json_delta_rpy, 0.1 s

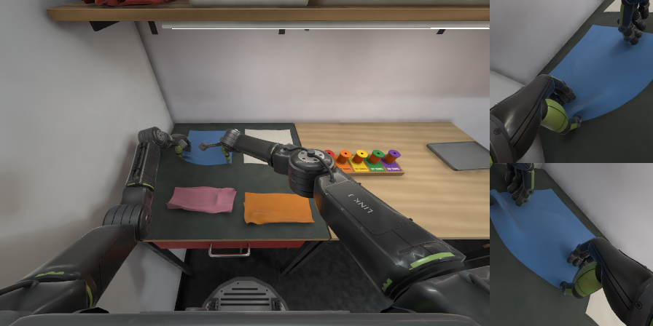R 655 85 837, 6 1 -100, 97 24 6, 40, tips 14 17 125, 21 72 125, 4 73 125, -13 72 122, -28 75 110. L 667 280 836, 5 -2 -100, -97 25 -6, 34, tips 15 -23 124, 21 -72 125, 4 -73 125, -12 -73 122, -27 -74 110. Base. Head 0 49. Camera 101 1 1414, 66 0 -75, 0 -100 0

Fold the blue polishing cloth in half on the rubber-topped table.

{"right": {"grip": 0.24, "thumb": {"thumb_x": 0.3, "thumb_y": 3.5, "thumb_z": -0.8}, "index": {"index_x": 0.0, "index_y": -3.0, "index_z": 0.1}, "middle": {"middle_x": 0.0, "middle_y": -1.7, "middle_z": 0.0}}, "left": {"grip": 0.31, "thumb": {"thumb_x": -0.1, "thumb_y": -5.7, "thumb_z": 0.1}, "index": {"index_x": 0.0, "index_y": 2.3, "index_z": 0.4}, "middle": {"middle_x": 0.0, "middle_y": 2.2, "middle_z": -0.1}}}
